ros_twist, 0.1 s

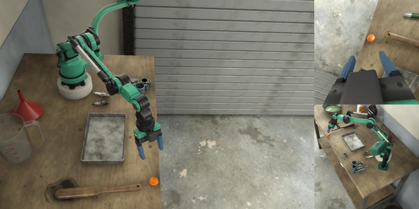R 516 -62 119, 34 -6 -94, -26 -97 -4, 58. Camera 821 -432 852, -43 53 -73, 73 68 6

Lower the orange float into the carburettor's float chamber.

twist: {linear: {x: 0.054, y: -0.078, z: -0.152}, angular: {x: -0.09, y: -0.11, z: 0.28}}
gripper: {position: 0.055}
